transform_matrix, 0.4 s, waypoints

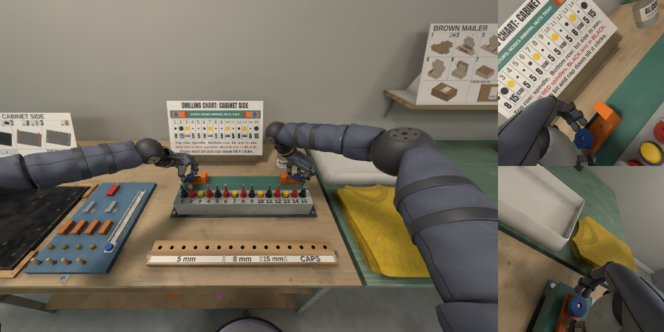R 610 -198 107, 0 0 -100, -16 -99 0, 38, tips 15 20 125, 23 73 126, 6 73 125, -10 41 62, -21 39 56. L 609 233 107, 0 0 -100, -96 29 0, 39, tips 15 -20 125, 24 -75 125, 7 -74 125, -10 -40 61, -22 -39 56. Base. Camera 134 0 581, 75 0 -66, -1 -100 0
right matrix: 0.987 -0.159 0.001 0.610 -0.159 -0.987 -0.004 -0.198 0.002 0.004 -1.000 0.107; gripper: 0.038; thumb: 0.015 0.020 0.125; index: 0.023 0.073 0.126; middle: 0.006 0.073 0.125; ring: -0.010 0.041 0.062; little: -0.021 0.039 0.056
left matrix: -0.291 -0.957 -0.002 0.609 -0.957 0.291 0.001 0.233 -0.001 0.002 -1.000 0.107; gripper: 0.039; thumb: 0.015 -0.020 0.125; index: 0.024 -0.075 0.125; middle: 0.007 -0.074 0.125; ring: -0.010 -0.040 0.061; little: -0.022 -0.039 0.056
base: 0.000 0.000 0.000

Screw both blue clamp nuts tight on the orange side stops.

right matrix: 0.856 0.516 0.003 0.611 0.516 -0.856 -0.003 -0.198 0.001 0.004 -1.000 0.107; gripper: 0.037; thumb: 0.014 0.020 0.125; middle: 0.006 0.074 0.125; ring: -0.010 0.040 0.066; little: -0.021 0.038 0.058
left matrix: 0.425 -0.905 -0.003 0.611 -0.905 -0.425 -0.004 0.233 0.002 0.004 -1.000 0.107; index: 0.023 -0.073 0.125; middle: 0.006 -0.074 0.125; ring: -0.010 -0.039 0.065; little: -0.022 -0.040 0.058
